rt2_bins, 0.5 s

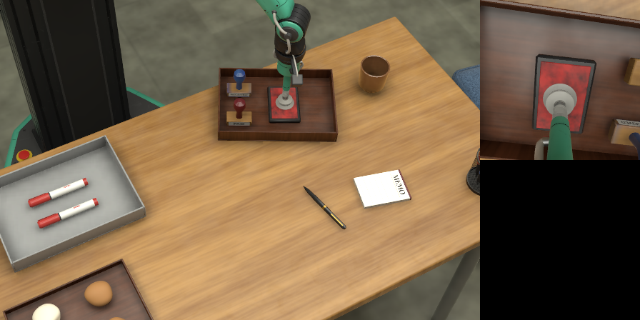R 430 375 730, 1 0 -100, -28 -96 0, 0. Camera 1452 -336 2224, -50 29 -81, 47 88 2

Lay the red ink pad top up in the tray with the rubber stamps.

0 130 130 126 129 128 128 0
